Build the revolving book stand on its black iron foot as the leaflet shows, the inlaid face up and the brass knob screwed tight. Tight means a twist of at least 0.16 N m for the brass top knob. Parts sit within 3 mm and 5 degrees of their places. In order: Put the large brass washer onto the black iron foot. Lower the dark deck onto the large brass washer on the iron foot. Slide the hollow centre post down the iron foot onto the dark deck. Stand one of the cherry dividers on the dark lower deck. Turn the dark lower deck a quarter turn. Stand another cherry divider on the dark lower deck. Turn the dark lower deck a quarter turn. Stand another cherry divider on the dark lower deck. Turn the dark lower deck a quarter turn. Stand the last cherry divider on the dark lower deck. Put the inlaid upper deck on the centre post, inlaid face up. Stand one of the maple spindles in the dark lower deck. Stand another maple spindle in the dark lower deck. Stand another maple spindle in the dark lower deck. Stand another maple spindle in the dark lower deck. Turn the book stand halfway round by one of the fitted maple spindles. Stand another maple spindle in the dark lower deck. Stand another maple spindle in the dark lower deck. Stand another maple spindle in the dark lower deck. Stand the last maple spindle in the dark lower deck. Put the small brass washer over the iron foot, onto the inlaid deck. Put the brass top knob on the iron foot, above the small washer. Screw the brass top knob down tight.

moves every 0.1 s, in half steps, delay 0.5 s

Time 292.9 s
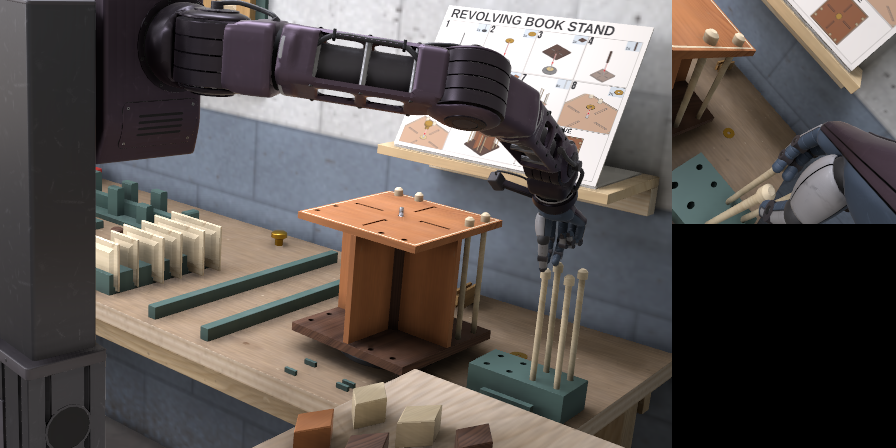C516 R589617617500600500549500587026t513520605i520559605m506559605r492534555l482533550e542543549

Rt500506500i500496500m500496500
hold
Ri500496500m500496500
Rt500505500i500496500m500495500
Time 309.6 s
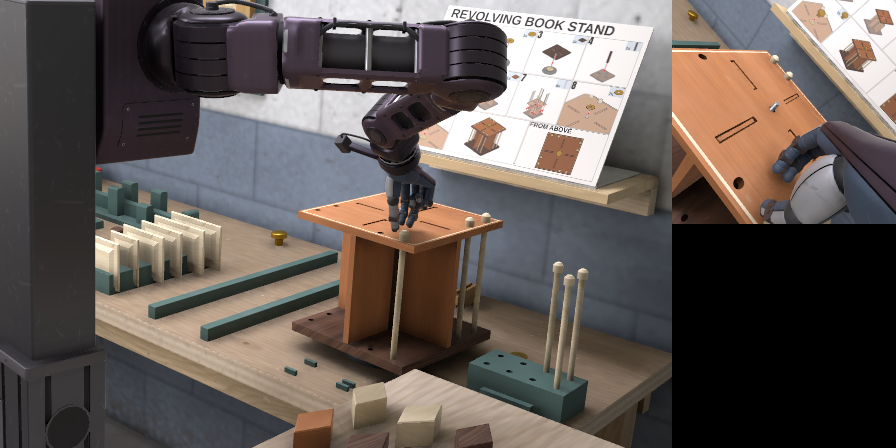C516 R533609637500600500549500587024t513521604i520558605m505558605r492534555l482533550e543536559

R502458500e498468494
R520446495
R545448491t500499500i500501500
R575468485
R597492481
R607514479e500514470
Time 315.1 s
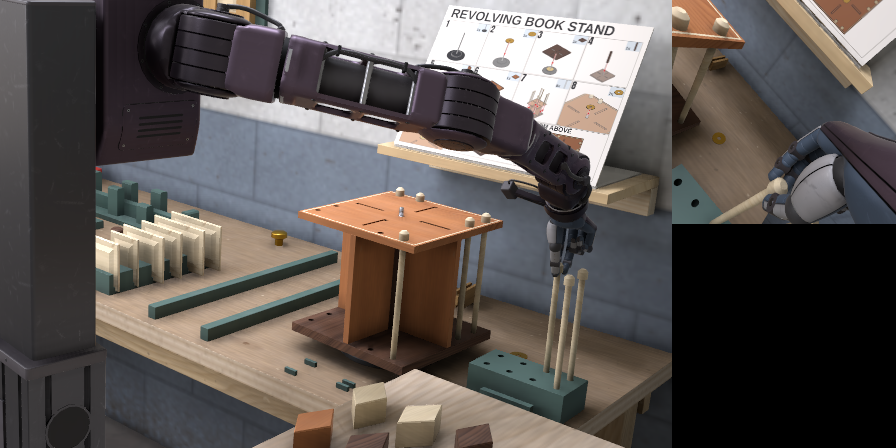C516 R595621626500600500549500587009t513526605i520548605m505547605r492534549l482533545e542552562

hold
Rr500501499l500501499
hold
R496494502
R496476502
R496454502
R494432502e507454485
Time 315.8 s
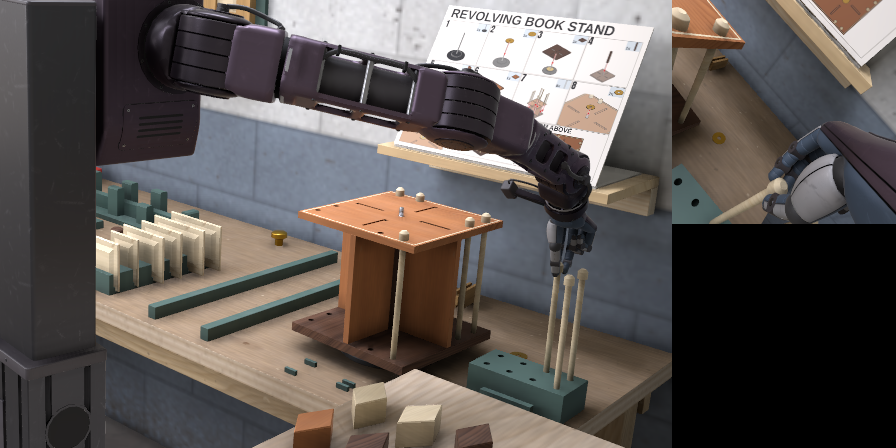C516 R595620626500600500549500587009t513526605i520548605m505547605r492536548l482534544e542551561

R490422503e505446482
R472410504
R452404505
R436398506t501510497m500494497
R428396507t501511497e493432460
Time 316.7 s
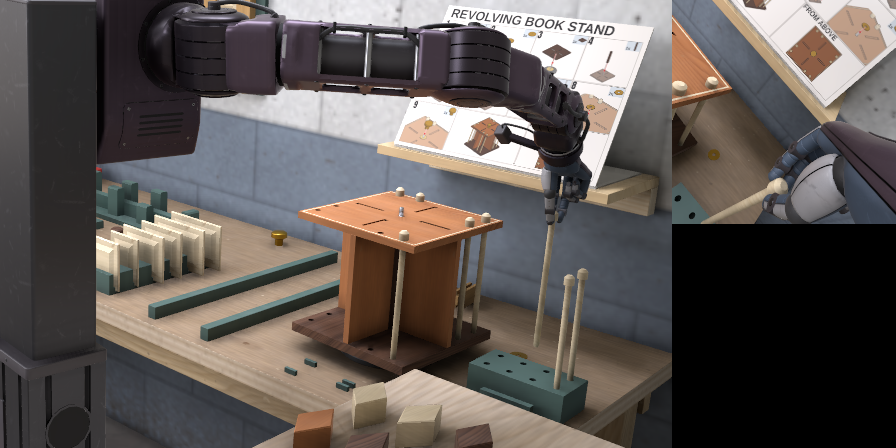C516 R588595627500600500549500587009t513526605i520548605m505547605r492536547l482535543e543534552

R410408510l500501499
R407412513
R403420515e484454497
R397426515500500500500e482450503
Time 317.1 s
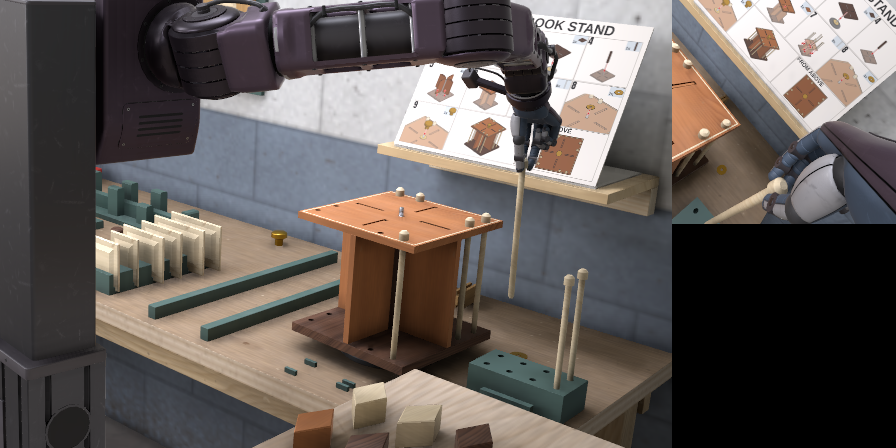C516 R574576629500600500549499587008t513526605i520548605m505547605r492536547l482535543e540522546

R389440520502500500500
R385456522
R386484526504498502500
R396510527504498504500
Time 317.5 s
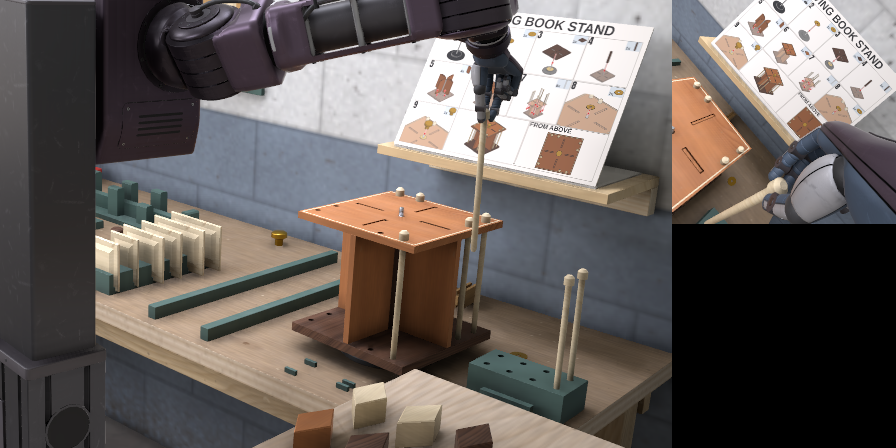C516 R556559631500600501549499587009t513526605i519548605m505547605r492536547l482535543e538514543

R427534521e500490530
R463542511
R488530503
R496514500t499509497i500497499m500495498
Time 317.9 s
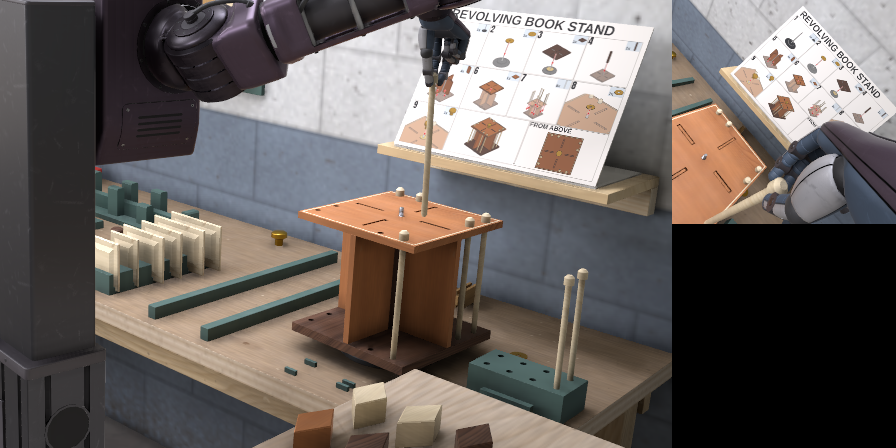C516 R535550635501600502549498587009t513526605i519548605m505547605r492536547l482536542e535506546

hold
hold
R496498502
hold
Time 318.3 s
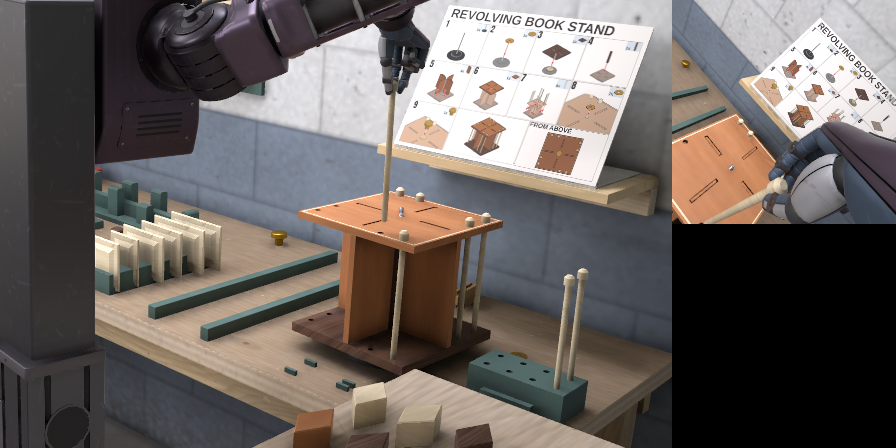C516 R526557637499600504549497587009t513526605i519548605m505547605r492536547l482536542e535505551

hold
R500500502
hold
hold
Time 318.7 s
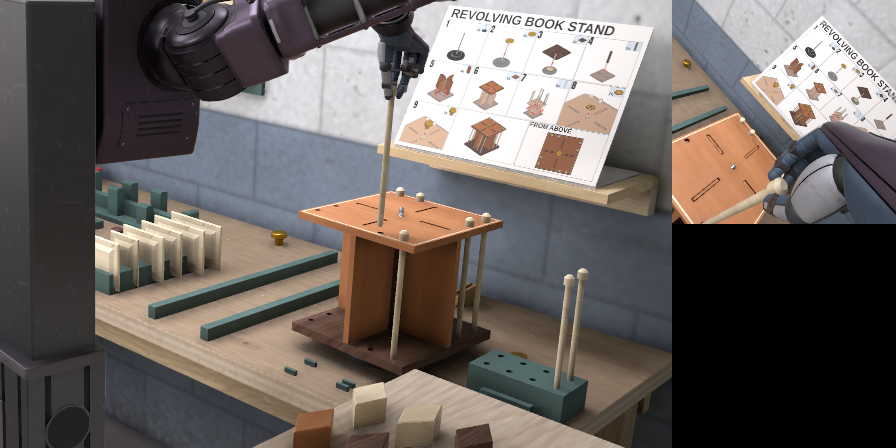C516 R526557637499600504549497587009t512526604i520548605m505547605r492536547l482536542e535505551

hold
R498506504
R500512504t501509498l500499501
R500512504
hold
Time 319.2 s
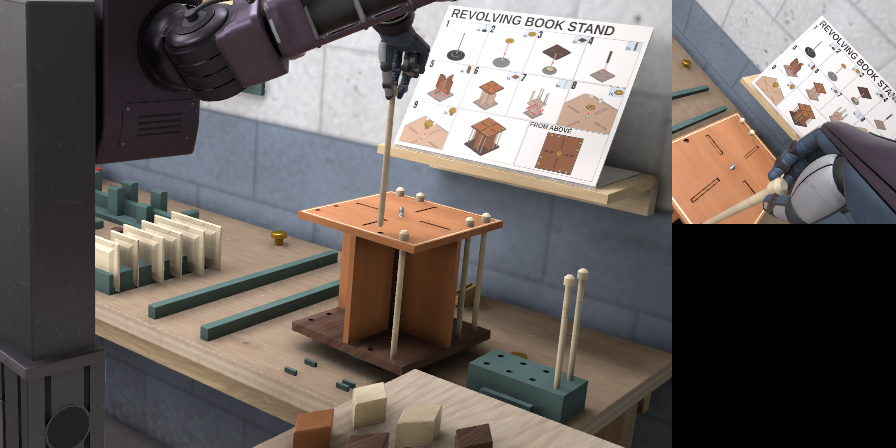C516 R526557638499600504549497587009t512526604i520548605m505547605r492536547l482536542e535505551

R496504500
R496506500
R498510500
R498510502
hold
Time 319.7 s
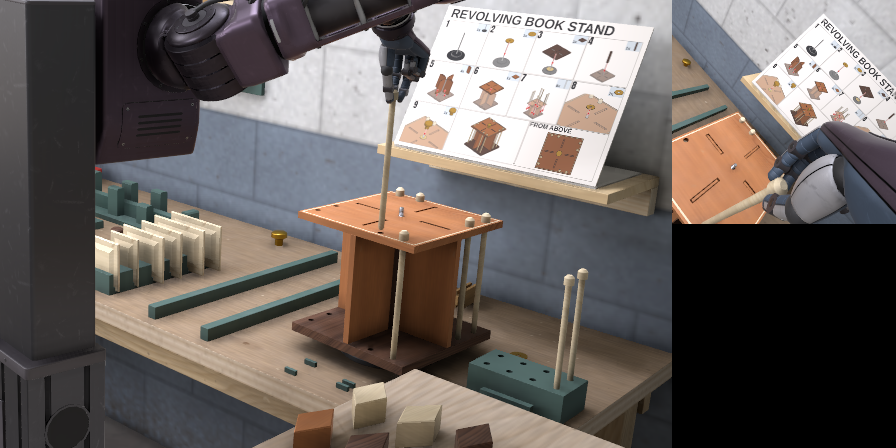C516 R527559638499600504549497587009t513526605i520548605m505547605r492536547l481535543e536506552

Rt501510497i499496499m499494497
Rt501512497m499493497
R498504500500500500500t501513496i499495498l501501499
hold
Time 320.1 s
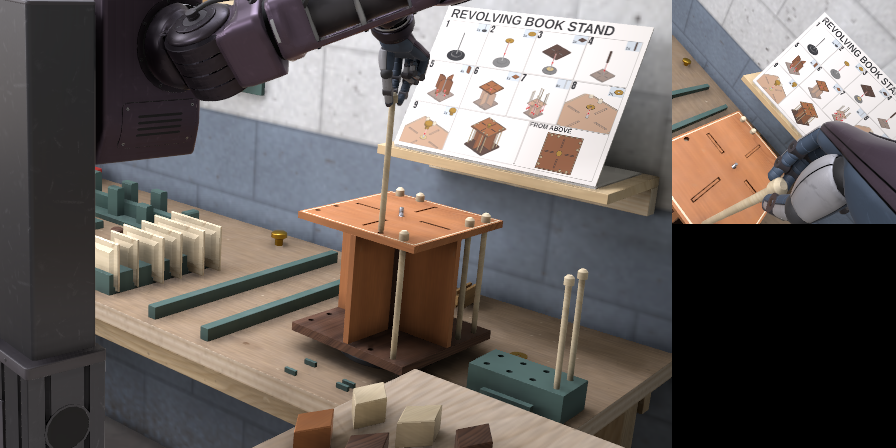C516 R526560638499600504549497587009t513526605i520548605m505547605r492536547l481535543e536507552

R498504500
R498502502m500493496
R498496502
R500492502
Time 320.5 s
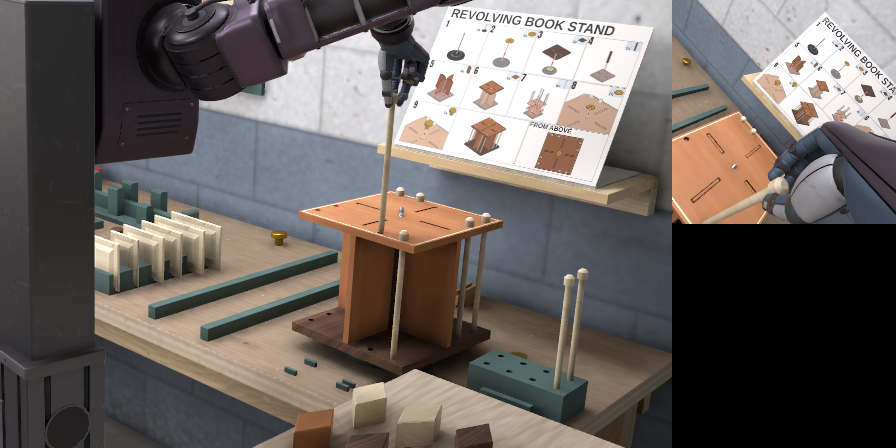C516 R526561638499600504549497587008t513526605i520548605m505546605r492536547l481535543e536507552

R498488500t500510497m500494497
R498488500t499508498i498496499m500495498
hold
hold
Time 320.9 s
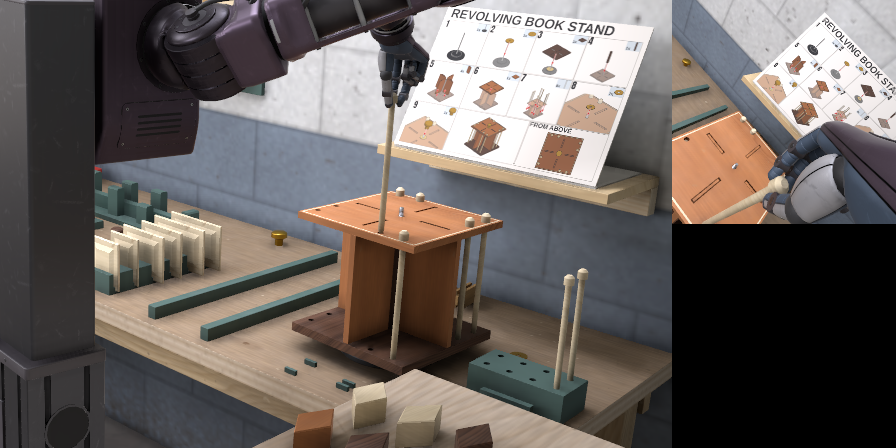C516 R526560638499600504549497587008t513527604i520548605m504546605r492536547l482535542e536507552

Rl500500501
hold
R496500500
R488500497
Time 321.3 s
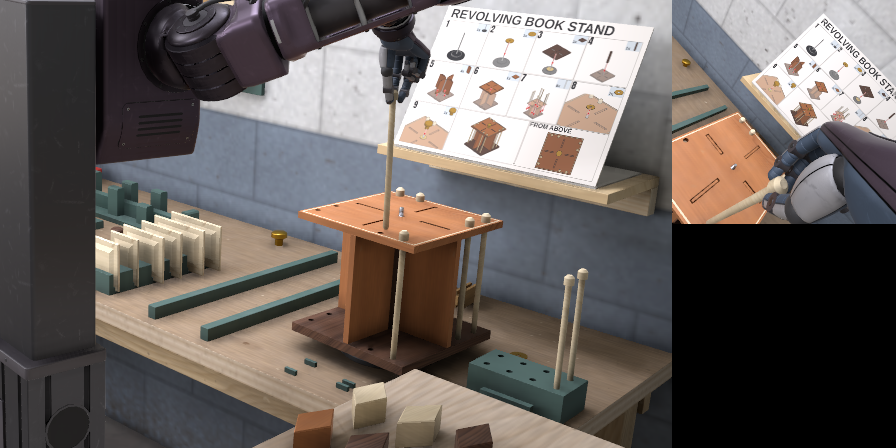C516 R527559638499600504549497587008t513526605i520549605m504546605r492536547l482535542e536506552

R482500495
R484500495
R492500499
hold
hold
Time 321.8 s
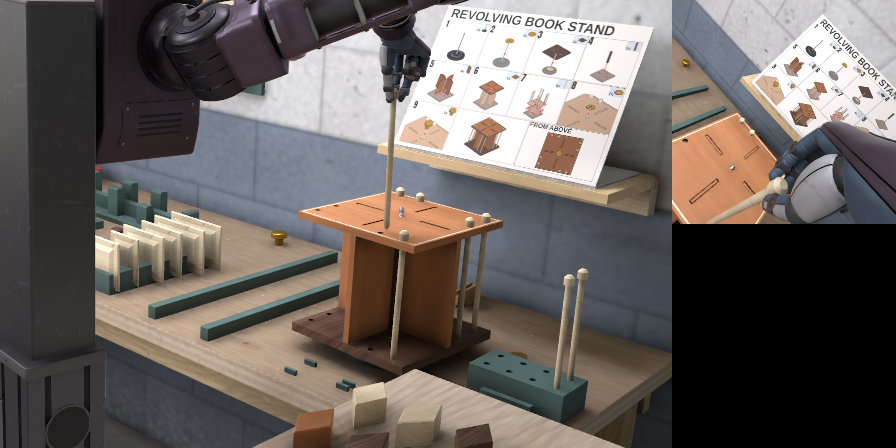C516 R526559638499600504549497587009t513526605i519548605m504546605r492536547l482535543e536506552

R498502502
R498504502
R496506500
R496508500
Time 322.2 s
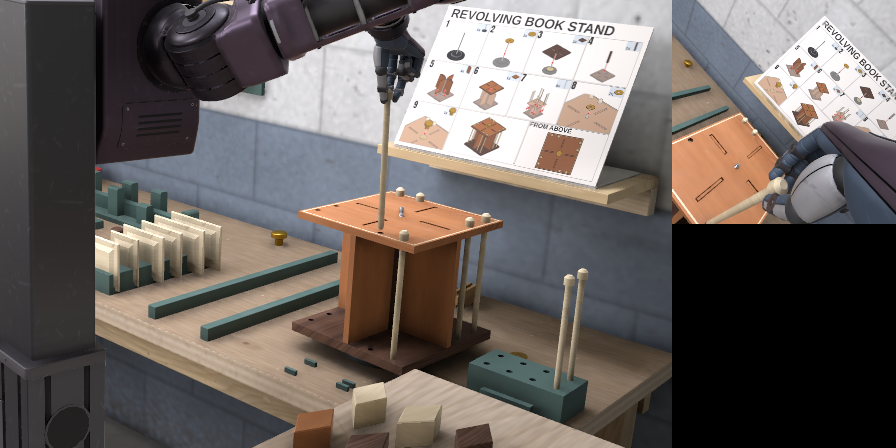C516 R524559637499600504549497587009t513526605i519548605m504546605r492536547l482536543e536506552

R496510500
R498508500
R498504500
hold
hold
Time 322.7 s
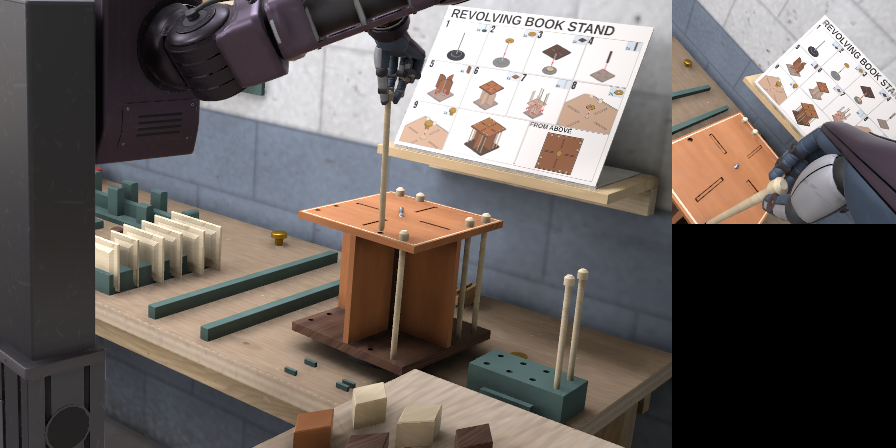C516 R524560637499600504549497587009t513526605i519548605m504546605r492536547l482536543e536507552

R500520504498500502500
R503540508e505512514
R505564510496500502500
R505576508496500502500
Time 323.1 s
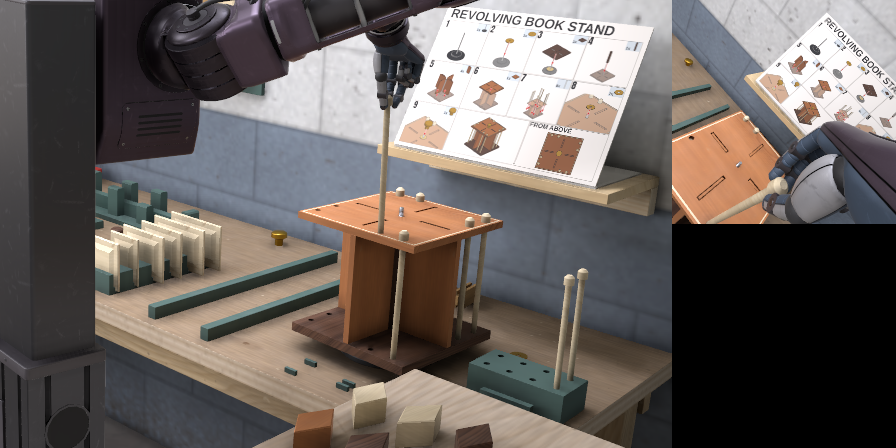C516 R524561637499600504549497587009t513526605i519548605m504546605r492536547l482536543e536507552

R500592504
R498600502
R496606500t498509498m501496498e516560523
R498604500e514562521
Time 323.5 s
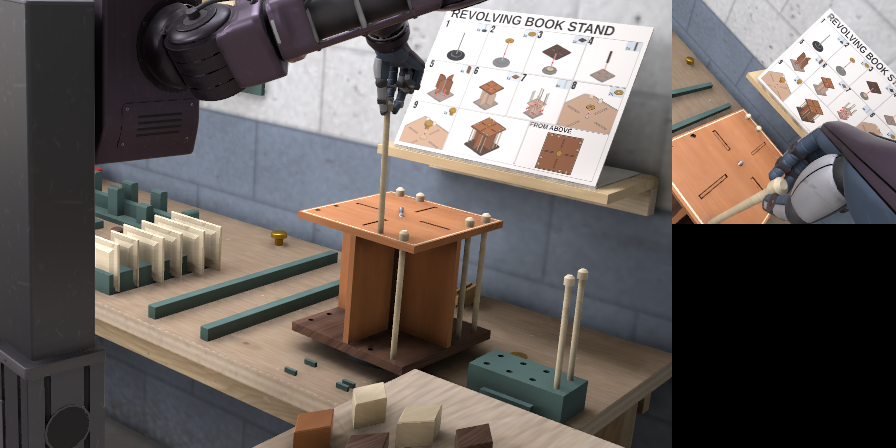C516 R525566638498600503549498587009t513526605i519548605m504546605r492536547l482536543e537509554

R496600500t499511497i500495499m500495498e511564519
R496592502t500512496i499495498e509564515
R498574500t501513496i499494498m499493497l500500499e505554512
R498556500t501510497i499495498m500494497e503542508
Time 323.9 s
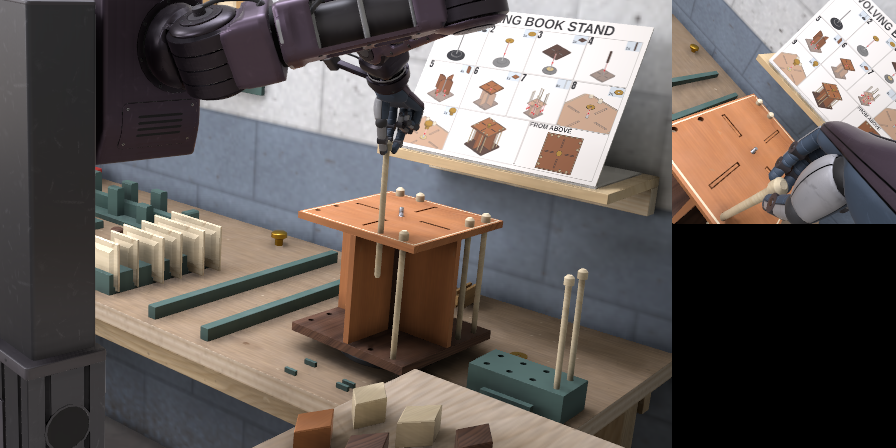C516 R526584639497600501549500587009t513526605i519548605m504546605r492536547l482536543e541520559

R498538500t501508498i499496499e501524508
R496526500t501506498i499497499m500496498e500520504
R498514500t500502500i500499500m500499500e500508502
Rt500499500i500501500m499501500e500508498
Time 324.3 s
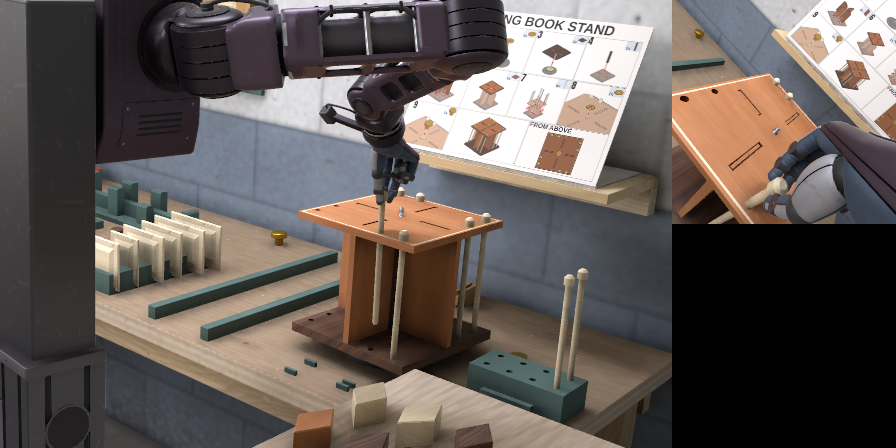C516 R525604639497600501549500587008t511526605i520548605m505547605r492536547l482535543e542532563

R498502500t500498500i500503500m500504500
Rt500496500i500505500m500506500
Rt501493499i500509499m500511500r500500503l500499501
Rt501497500i500507500m500508500r500499503l500498504
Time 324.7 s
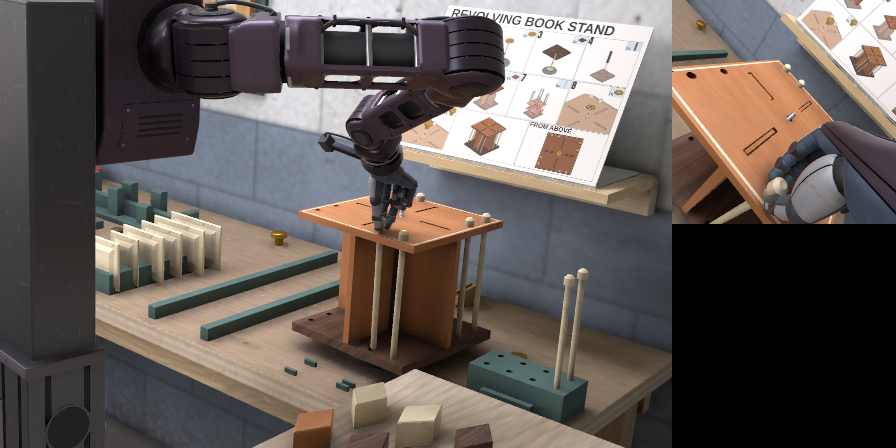C516 R526611639497600501549500587009t511525605i519548605m505547605r492536547l482535542e543536564

Rr500498506l501497504
Rl501499505
Rr500500503
Rr500500502
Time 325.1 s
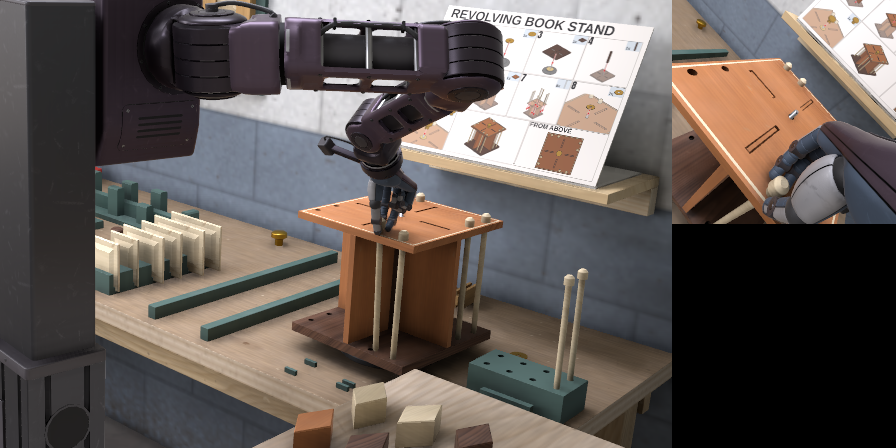C516 R526611639497600501549500587017t511522605i520552605m505551605r492536547l482535542e543536564

Rr500500502l500500502
hold
hold
R484490503500500496500
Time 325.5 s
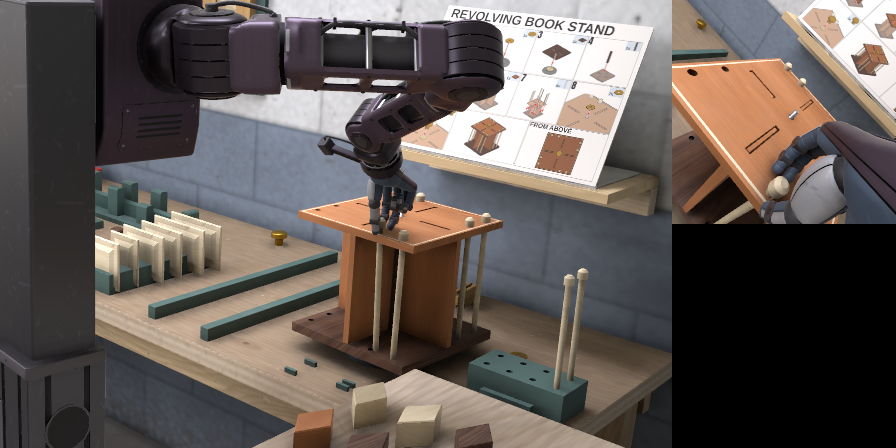C516 R526611639497600501549500587025t512520605i520558605m505558605r492534553l482533548e543536564

R472484506498502494500
R468484506
R470492504
R476498498
R479500493
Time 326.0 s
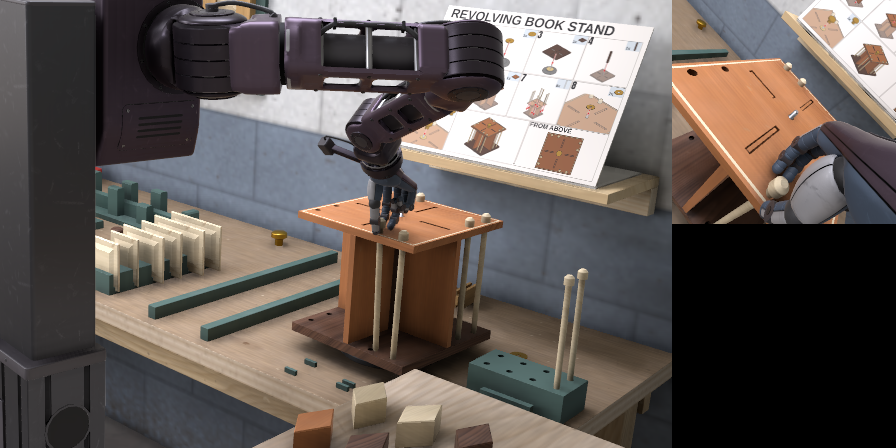C516 R525611639498600501549500587025t512520605i520558605m505558605r492534555l482533550e543536564

R485500493
R491500493
hold
hold
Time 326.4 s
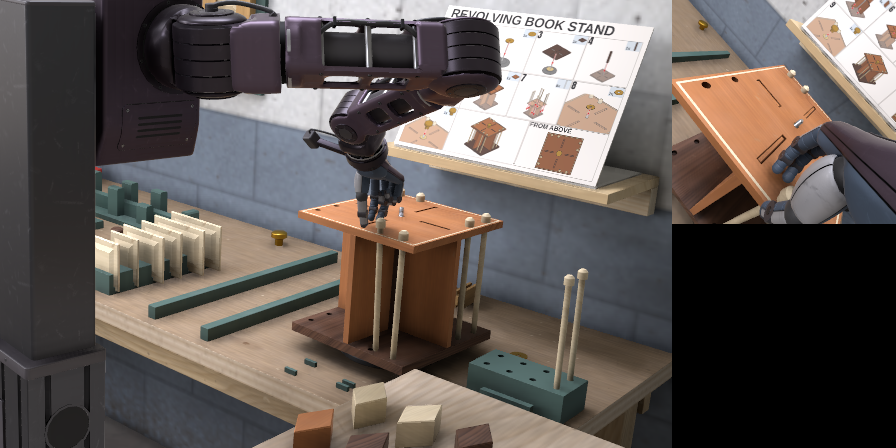C516 R520609640500600500550500587025t512520605i520558605m505558605r492534555l482533550e542536567

R500498498
hold
hold
R500500500
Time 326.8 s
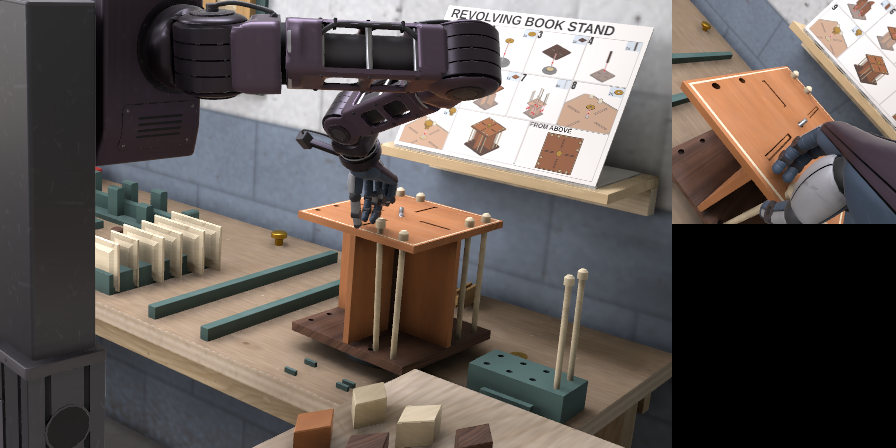C516 R518609638500600501549500587025t512520605i520558605m505558605r492534555l482533550e542536567

R500500498
R500500498
hold
R500500500
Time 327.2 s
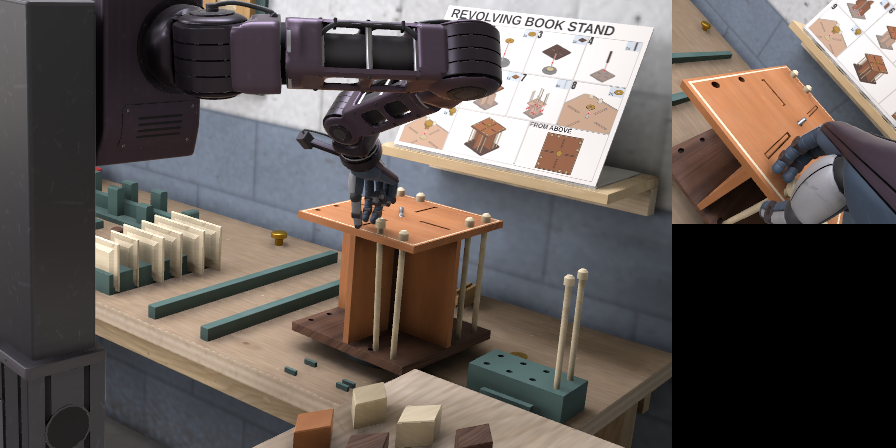C516 R518609638499600500549500587025t512520605i520558605m505558605r492534555l482533550e542536566

hold
R498498500
R492498503
R488498507e499494512
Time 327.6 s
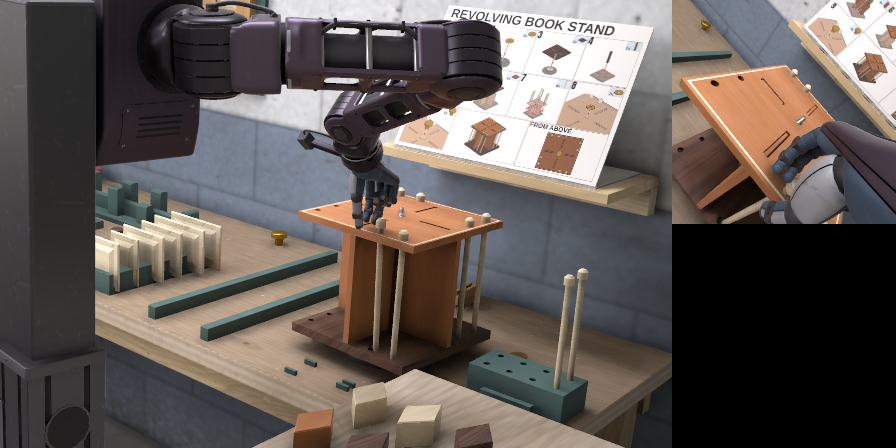C516 R519609637499600500549500587025t512520605i520558605m505558605r492534555l482533550e542536566

hold
R494500504500500498500
hold
hold
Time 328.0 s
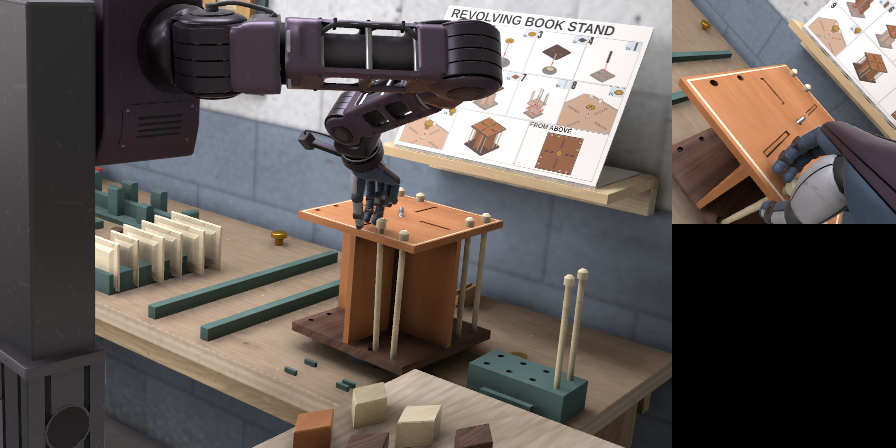C516 R519609637499600500550500587025t512520605i520558605m505558605r492534555l482533550e542536566

hold
hold
R514498503
R526500506500498500500
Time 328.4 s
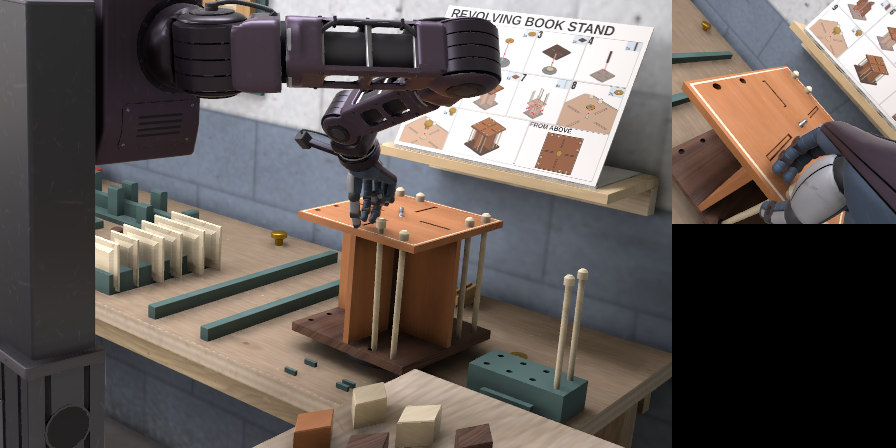C516 R518609638500600500550500587025t512520605i520558605m505558605r492534555l482533550e542536568

R519500507
R498500506
R484498501
R482498497
R483500491498500500500
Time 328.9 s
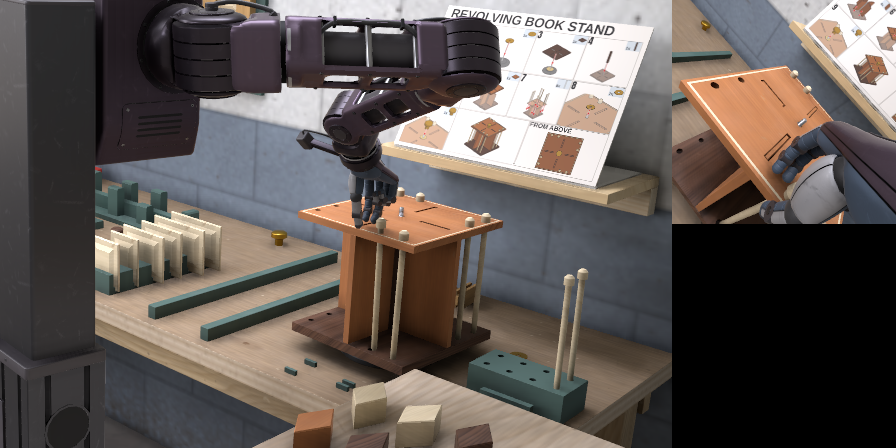C516 R520609639500600500549500587025t512520605i520558605m505558605r492534555l482533550e542535567

R487500491
hold
R496500496
R500500498
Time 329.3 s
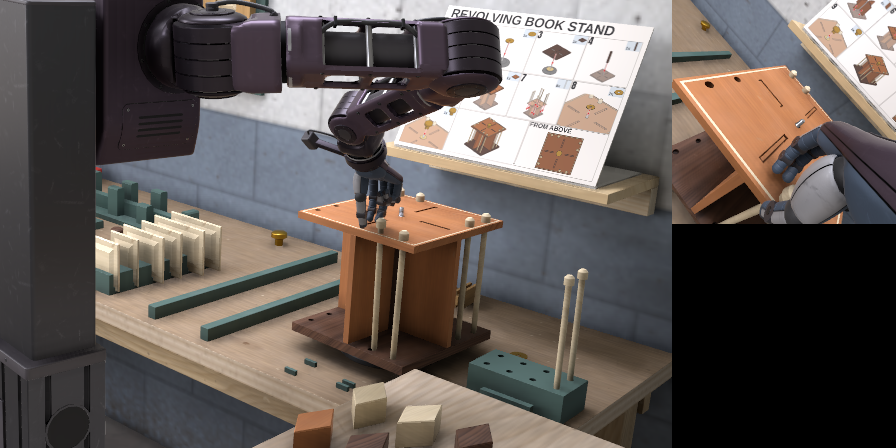C516 R519609639500600500549500587025t512520605i520558605m505558605r492534555l482533550e542536567

hold
R500498500
R500498500
hold
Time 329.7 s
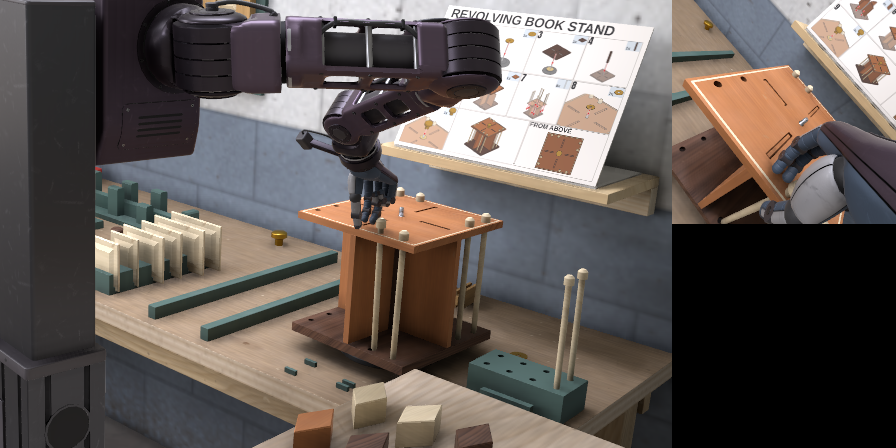C516 R518609638500600500549500587025t512520605i520558605m505558605r492534555l482533550e542536567

R500500498
R500500498
hold
R500500500
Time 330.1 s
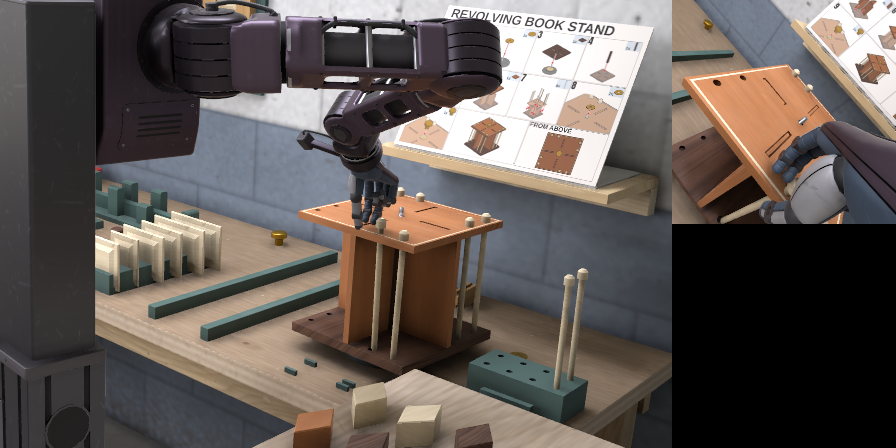C516 R519609637500600500549500587025t512520605i520558605m505558605r492534555l482533550e542536567

hold
R500498498
R498498500
R492500503
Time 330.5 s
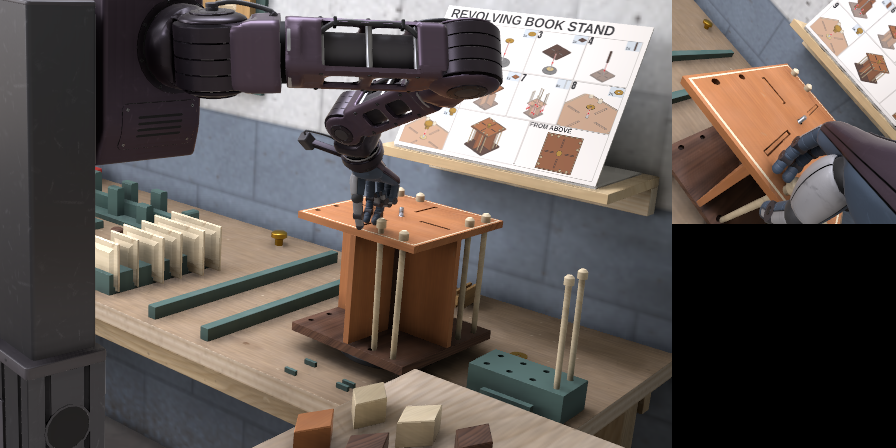C516 R519609637500600500549500587025t512520605i520558605m505558605r492534555l482533550e542536566

R488500507
R488500507
hold
hold
